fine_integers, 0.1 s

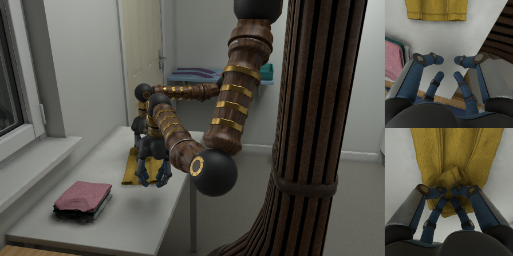R 549 -176 824, 0 0 -100, 88 -47 0, 22, tips 0 -21 179, 21 0 179, 0 21 179, -21 0 179. L 418 169 889, 12 2 -99, -48 -88 -7, 45, tips 0 32 179, 32 0 179, 0 -32 179, -33 0 179. Base. Camera 85 1178 1521, 17 -91 -38, -98 -18 -1
54863,-17559,82386,26944,16086,7,2192,0,-2096,17877,2056,-24,17923,-31,2056,17892,-2109,0,17864,41793,16900,88882,-29921,7665,-1752,4455,0,3198,17889,3180,20,17898,1,-3217,17863,-3262,0,17895,0,0,0

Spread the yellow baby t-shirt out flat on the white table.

54836,-17600,82207,26932,16077,-43,2290,0,-2067,17924,2160,50,17909,-55,2194,17907,-2117,3,17876,43345,14907,89015,-30363,7736,-1819,4498,0,3216,17894,3182,20,17896,1,-3215,17880,-3242,0,17820,8,3,3
